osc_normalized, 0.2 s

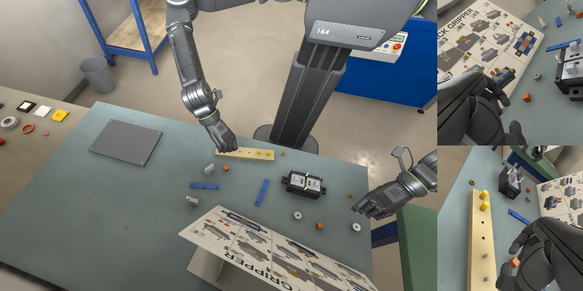R 472 -269 57, 0 0 -100, 44 90 0, 7, tips 15 26 90, 15 53 92, 6 36 62, -8 33 55, -18 33 50. L 564 130 80, 13 -18 -98, -68 70 -22, 13, tips 14 -21 91, 14 -58 91, 5 -37 63, -8 -34 55, -18 -33 50. Base. Camera 855 -163 677, -52 -17 -84, -30 95 -1

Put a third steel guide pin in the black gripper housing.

[0.001, -0.040, -0.065, 0.005, 0.002, 0.108, 0.83, 0.000, 0.000, 0.000, 0.000, 0.000, 0.000, 0.000, 0.000, 0.000, 0.000, 0.000, 0.000, 0.000, 0.000, 0.000, 0.000, 0.000, 0.000, 0.000, 0.000, 0.000, 0.67, 0.000, 0.000, 0.000, 0.000, 0.000, 0.000, 0.000, 0.000, 0.000, 0.000, 0.000, 0.000, 0.000, 0.000, 0.000, 0.000, 0.000, 0.000]
